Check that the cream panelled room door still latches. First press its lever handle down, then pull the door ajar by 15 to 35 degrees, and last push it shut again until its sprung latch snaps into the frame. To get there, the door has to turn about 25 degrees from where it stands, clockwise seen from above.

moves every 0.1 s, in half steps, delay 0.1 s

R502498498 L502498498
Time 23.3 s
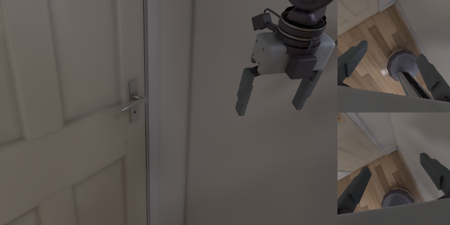C520 R622523449458577548576501565104e713462401 L548546378498591540598494516104e544492287

L497500504500502502500
L491502513499504504500
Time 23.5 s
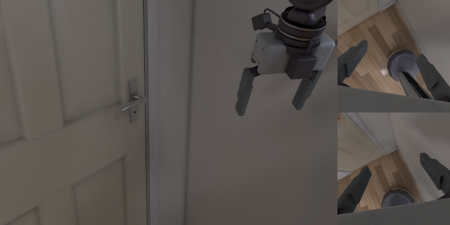C520 R621523450458577548576501565104e712462401 L548546378498591540599494516104e544492287

L476504530499506506500
L459506549496510509500
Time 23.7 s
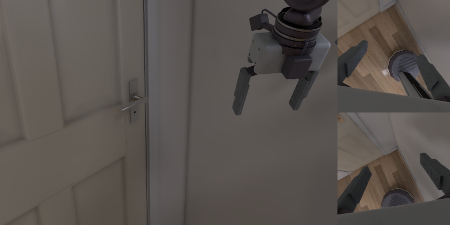C520 R621523449458577548576501565104e712462401 L546546380498592540599496514104e544492289

L446508566495514513500
L435508577494518517497
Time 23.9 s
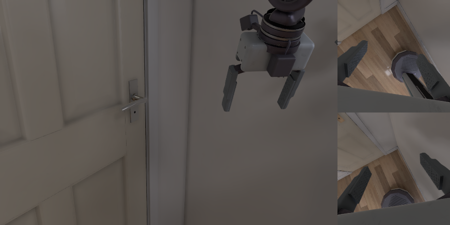C520 R621523449458577548576501565104e712462401 L541547386496592539599500511104e541489294

L431506580494518517500
L428504581496518518492
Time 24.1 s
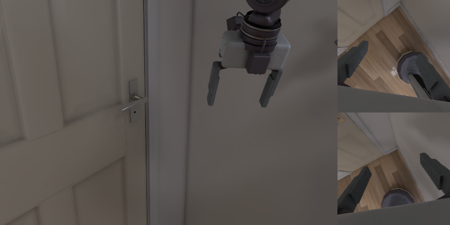C520 R621523450458577548576501565104e712462401 L534548394493593537600506504101e538485303

L428504581496516518500
L428504581496518518486
